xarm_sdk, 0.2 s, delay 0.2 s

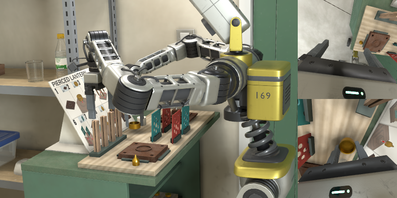R 493 -139 903, 0 0 -100, 85 53 0, 47. L 370 310 1079, 0 0 -100, 1 -100 0, 110. Base. Camera -365 1546 1440, 41 -88 -23, -91 -42 -4
right.set_servo_cartesian([492.6, -139.1, 903.4, 180.0, -0.1, 122.2])
right.set_gripper_position(363)
left.set_servo_cartesian([370.2, 310.4, 1079.5, 179.9, -0.1, 0.3])
left.set_gripper_position(850)
base.move(0.0, 0.0, 0.0)

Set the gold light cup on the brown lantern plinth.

right.set_servo_cartesian([458.2, -84.8, 951.7, 179.8, -0.1, 118.6])
right.set_gripper_position(286)
left.set_servo_cartesian([370.1, 310.4, 1079.5, 179.9, -0.1, 0.3])
base.move(-0.1, 0.0, 0.0)
